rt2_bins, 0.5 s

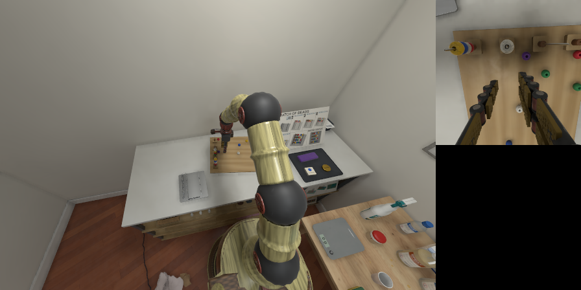R 661 11 942, 1 1 -100, 99 -16 1, 36. Base. Head -11 51. Camera 55 177 1746, 62 -12 -78, -19 -98 0

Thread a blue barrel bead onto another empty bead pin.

0 112 42 109 128 128 128 185 128 128 128 128 128
